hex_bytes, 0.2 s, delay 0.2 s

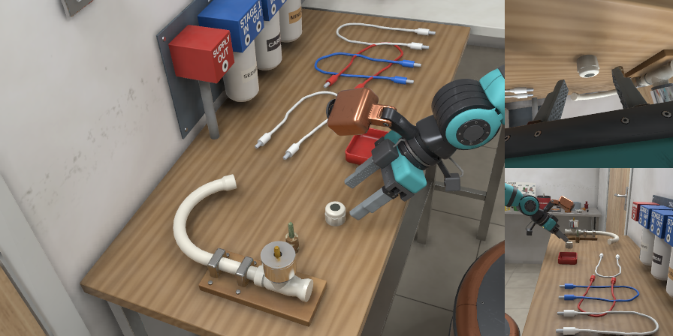R 97 702 684, -72 69 0, 0 0 -100, 65. Camera 755, -8 67 74, 99 11 0

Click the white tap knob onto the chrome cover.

8028048F580080080068D
